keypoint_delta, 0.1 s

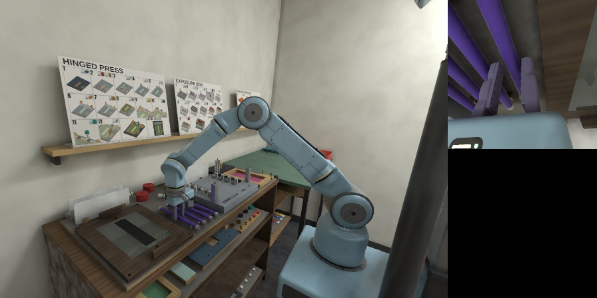R -157 415 679, 1 100 0, -57 0 -82, 24. Base. Camera 1254, 1 21 98, 100 -6 0

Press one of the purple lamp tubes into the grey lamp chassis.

R501509502501500500501500500
